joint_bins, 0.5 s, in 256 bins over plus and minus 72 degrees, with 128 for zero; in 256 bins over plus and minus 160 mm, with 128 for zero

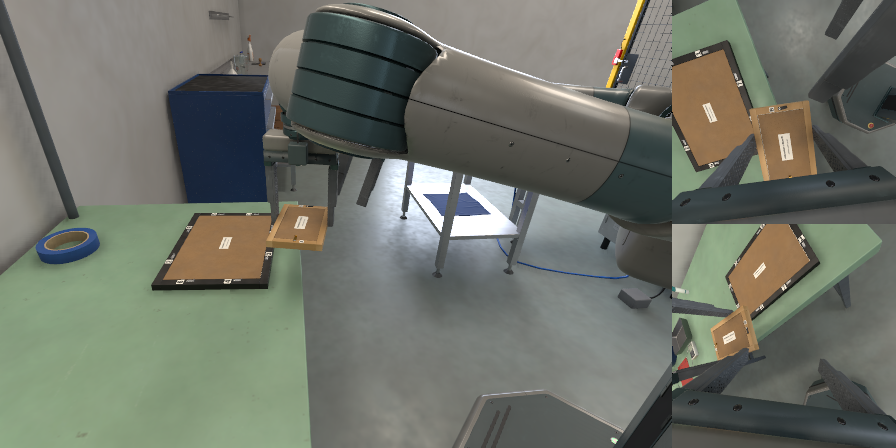R joints 89 9 -83 82 -81 66 -111, 623 178 123, -2 53 -85, 5 -85 -53, 128. L joints 113 47 -113 95 105 -83 -13, 630 326 124, -1 0 -100, -84 -55 0, 99. Torso joints 615. Camera 194 788 460, 53 -70 -48, -78 -62 3

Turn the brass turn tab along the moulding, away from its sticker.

137 125 117 156 93 124 217 255 132 127 121 125 131 131 199 169 129
